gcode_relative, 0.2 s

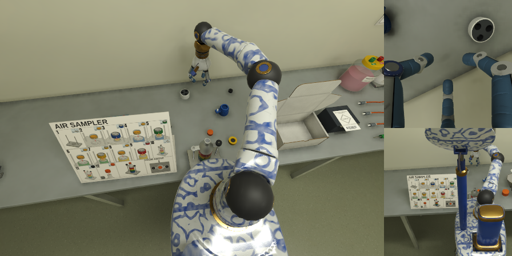R 664 32 129, 0 0 -100, 87 49 0, 50, tips 0 -33 147, 28 17 147, -28 16 147. Base. Head -6 60. Camera 7 146 782, 50 -5 -87, -10 -99 0

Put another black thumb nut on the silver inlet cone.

G91 G1 X0.0 Y0.0 Z0.0 A0.0 B0.0 C0.0 S49.6
M100 (base) -3.3 -49.8 0.0
